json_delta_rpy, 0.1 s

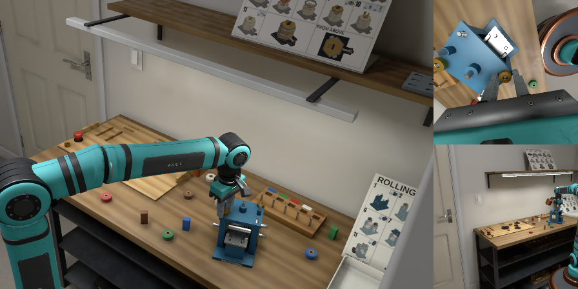R 560 -189 163, 0 0 -100, -100 5 0, 30. Base. Camera -253 -735 1014, 68 51 -53, 64 -77 9

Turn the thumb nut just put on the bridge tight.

{"arm": {"position": {"x": 0.0, "y": 0.2, "z": -0.4}, "rotation": {"roll": -0.1, "pitch": -0.1, "yaw": 8.0}}}
